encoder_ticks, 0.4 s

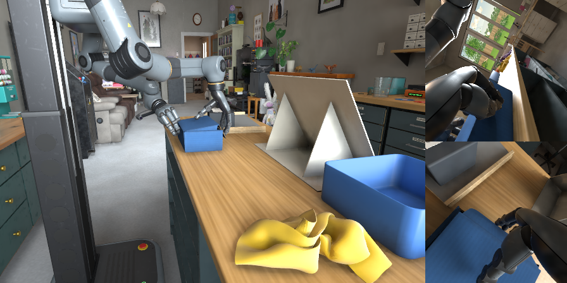R joints 16 13 -44 88 17 -87 48, 448 -43 875, -53 1 -85, 85 -1 -53, 96, tips 17 -13 122, 29 106 124, 6 108 124, -18 107 121. L joints -19 24 -42 107 81 -28 -109, 307 -52 855, 45 -46 -77, 2 86 -50, 0, tips 16 -45 122, 24 -51 125, 6 -47 123, -14 -43 57. Torso joints 843. Base. Camera 194 -1040 1096, 25 93 -27, 97 -26 -1
2231,2191,1549,3052,2236,1060,2591,96,17,-13,122,29,106,124,6,108,124,-18,107,121,1828,2316,1572,3265,2966,1728,813,0,16,-45,122,24,-51,125,6,-47,123,-14,-43,57,843,0,0,2048

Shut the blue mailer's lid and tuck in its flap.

2247,2192,1544,3036,2261,1053,2594,96,17,-13,122,30,111,120,6,104,126,-18,107,121,1828,2316,1572,3266,2964,1728,816,0,22,-76,104,22,-31,115,6,-34,114,-13,-42,57,842,0,0,2048
